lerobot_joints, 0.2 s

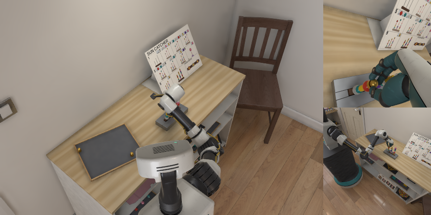R joints 32 47 102 26 -96 38, 517 -509 936, 1 0 -100, 81 -59 0, 9, tips 13 35 124, 25 58 125, 5 58 125, -10 43 56, -22 42 51. Torso joints 257. Base. Camera -227 303 2063, 48 -50 -72, -72 -70 0
{"j1.pos": 32.4, "j2.pos": 47.4, "j3.pos": 102.5, "j4.pos": 26.4, "j5.pos": -95.9, "j6.pos": 37.8, "grip.pos": 9, "thumb_x.pos": 13.1, "thumb_y.pos": 34.6, "thumb_z.pos": 123.7, "index_x.pos": 24.6, "index_y.pos": 58.3, "index_z.pos": 125.4, "middle_x.pos": 5.0, "middle_y.pos": 58.3, "middle_z.pos": 124.9, "ring_x.pos": -10.1, "ring_y.pos": 43.4, "ring_z.pos": 55.6, "little_x.pos": -21.8, "little_y.pos": 41.8, "little_z.pos": 51.1, "t1.pos": 256.8, "forward.pos": 0.0, "left.pos": 0.0, "turn_left.pos": 0.0}

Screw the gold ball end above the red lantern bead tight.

{"j1.pos": 32.6, "j2.pos": 47.4, "j3.pos": 102.4, "j4.pos": 26.3, "j5.pos": -96.0, "j6.pos": 37.8, "grip.pos": 19, "thumb_x.pos": 13.7, "thumb_y.pos": 29.1, "thumb_z.pos": 123.7, "index_x.pos": 24.6, "index_y.pos": 64.3, "index_z.pos": 125.4, "middle_x.pos": 4.5, "middle_y.pos": 64.4, "middle_z.pos": 124.9, "ring_x.pos": -10.1, "ring_y.pos": 42.5, "ring_z.pos": 57.4, "little_x.pos": -21.2, "little_y.pos": 41.1, "little_z.pos": 51.4, "t1.pos": 256.8, "forward.pos": 0.1, "left.pos": 0.1, "turn_left.pos": 0.0}
